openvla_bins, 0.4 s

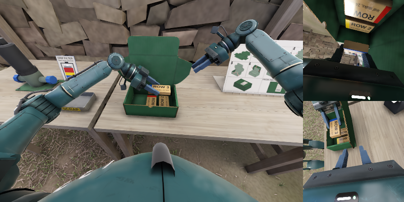R 215 -162 494, -71 49 51, 6 -68 73, 35. L 25 -61 486, 81 46 37, 8 -71 70, 54. Base. Head 4 45. Camera 1205, 0 -70 -71

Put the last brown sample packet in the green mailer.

127 129 130 128 127 128 68 128 128 128 128 128 128 118 128 128 128 128 128
